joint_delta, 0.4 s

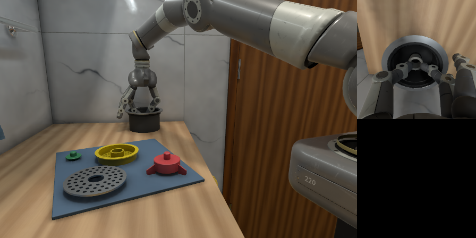R joints 66 60 -19 44 -10 90 -99, 271 -728 75, -1 -5 -100, 99 -12 0, 18, tips 0 -21 176, 30 97 176, 0 20 179, -30 94 176. Torso joints 652. Base. Camera 463 189 262, -34 -91 -23, -94 35 0

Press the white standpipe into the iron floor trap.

R500503501503503492503485t500516493i500500500m500475489r500500500 B500500500
